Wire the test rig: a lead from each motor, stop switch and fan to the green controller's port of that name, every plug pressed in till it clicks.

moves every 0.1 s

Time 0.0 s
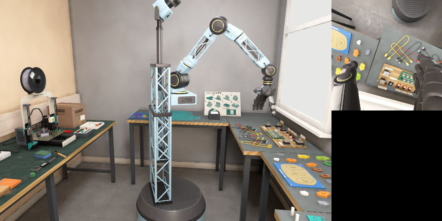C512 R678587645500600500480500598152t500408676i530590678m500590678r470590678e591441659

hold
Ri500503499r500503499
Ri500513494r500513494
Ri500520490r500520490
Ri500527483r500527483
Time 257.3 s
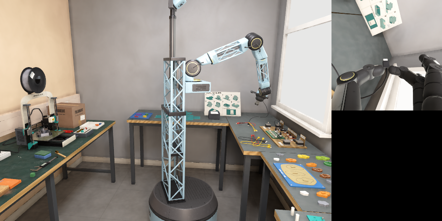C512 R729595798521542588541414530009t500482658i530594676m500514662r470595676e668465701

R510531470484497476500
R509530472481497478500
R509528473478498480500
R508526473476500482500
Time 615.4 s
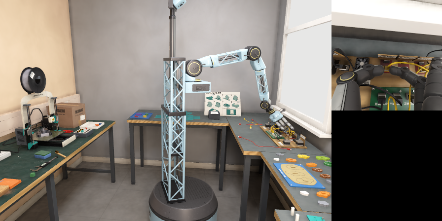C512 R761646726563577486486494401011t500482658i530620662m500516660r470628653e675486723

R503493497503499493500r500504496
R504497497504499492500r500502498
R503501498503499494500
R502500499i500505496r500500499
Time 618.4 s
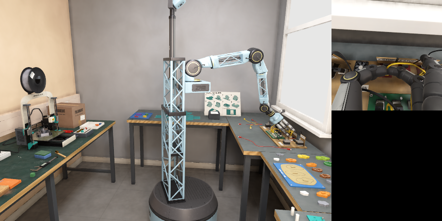C512 R763648725570571490487499401000t500489656i530596676m500508659r470600675e677491712

R497511501m500493498
hold
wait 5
R499504501
R499497501t500501501i500506497m500496499r500505497
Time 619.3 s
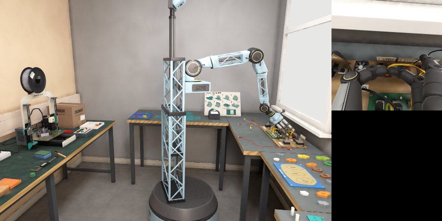C512 R763648725570571490487499401000t500489656i530595676m500508659r470600675e676490712

R495486505t500497501i500517491m500502500r500516489
R488477511t500494501i500527482m500507500r500518488
R487466525497498503500t500494500m500507499r500516488
R487462535495496507500t500499500i500513489m500502500r500512490
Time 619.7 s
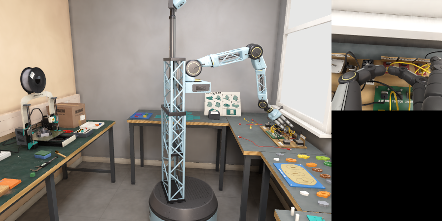C512 R759639730569572491489498401006t500484658i530619662m500514660r470617663e674480716

R491469530494495508500t500498500m500502500
R493478516494495509500t500497500m500502500
R495482507494495510500t500497500e485477534
R496482508495495509500m500502500e484480537
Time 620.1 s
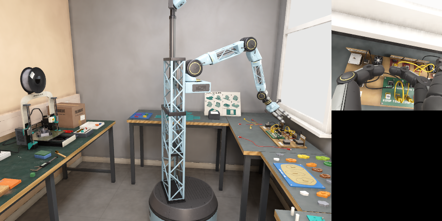C512 R755628739560579489498488401011t500482658i530624657m500516660r470624657e667467732

R496482509495495509500e481484547
R495484509495495509500e479489555
R496486509496495508500e478496558
R497490509496495507500
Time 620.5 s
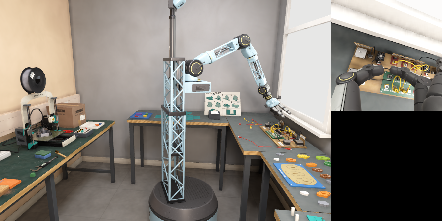C512 R753621743551585488507482402013t500481658i530624657m500517660r470625656e659462751

R498491510496495506500
R497490511497495506500e478511553
R495489515496493509500e478513549
R494488525494488514500e479514544
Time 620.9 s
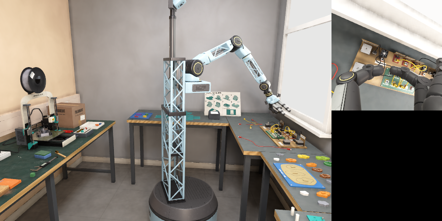C512 R752617748543590489518479404013t500481658i530624657m500517660r470625656e650465773

R492488535493484518500e483515535
R491492543494480521500
R491496549497476523500
R491500554500473522500
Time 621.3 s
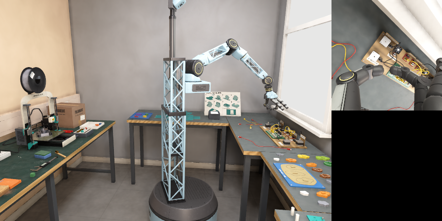C512 R747613766518598490551482416013t500481658i530624657m500517660r470625656e646471783

R491502557505472520500
R490503559510473515500
R491502559514474510500e515507483
R490504560517476505500
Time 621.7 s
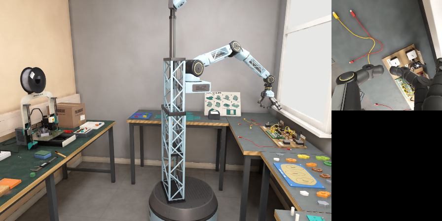C512 R742614791497600503582504442013t500481658i530624657m500517660r470625656e651476778

R489507560520479499500
R490512558522483493500
R490517554523487490500
R492523546521491488500
